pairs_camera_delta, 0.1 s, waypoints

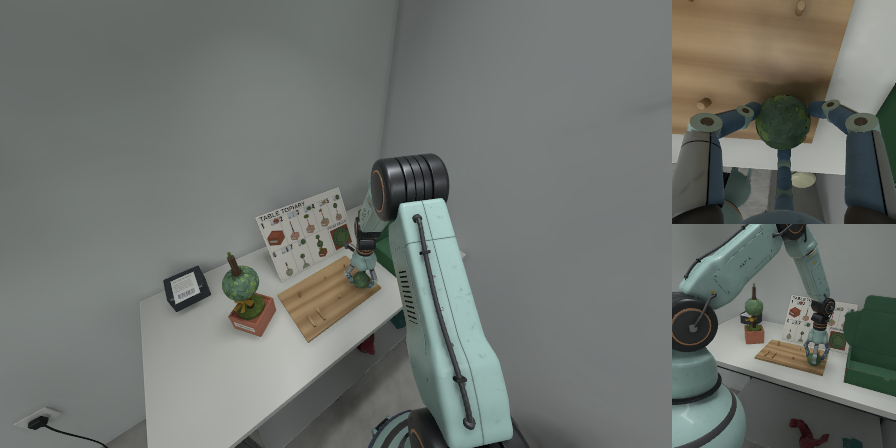R 99 210 862, 0 79 62, 97 -14 18, 60, tips 0 -37 147, 34 19 147, -33 19 147. Base. Camera 746, 0 -79 -62

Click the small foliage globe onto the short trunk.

position x=+0 y=+0 z=+0 rotation rx=-0.4 ry=-0.4 rz=-0.2 grip=-10 thumb thumb_x=+0 thumb_y=+6 thumb_z=+0 index index_x=-4 index_y=-2 index_z=+0 middle middle_x=+5 middle_y=-3 middle_z=+0 | base forward=+0 left=+0 turn_left=+0.0
